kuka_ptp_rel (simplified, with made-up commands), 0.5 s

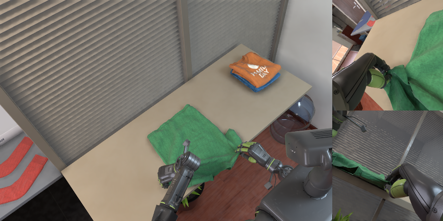R joints -17 36 -42 124 -87 -41 107, 375 -111 20, 80 23 -55, 57 0 82, 0, tips 16 47 121, 22 57 126, 3 55 124, -13 51 121, -27 52 109. L joints 61 40 -75 110 33 -106 107, 486 216 30, 0 0 -100, -68 -73 0, 0, tips 16 -44 122, 21 -57 125, 4 -54 124, -13 -51 122, -28 -53 109. Torso joints 479. Base. Camera -46 475 1290, 53 -31 -79, -62 -77 -12

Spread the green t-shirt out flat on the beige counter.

R: PTP_REL {A1 -0.01, A2 0.01, A3 0.04, A4 0.15, A5 0.18, A6 0.02, A7 -0.22}
L: PTP_REL {A1 -1.22, A2 1.26, A3 0.53, A4 0.16, A5 1.99, A6 -5.92, A7 10.31}
SET_torso({t1 -0.8})
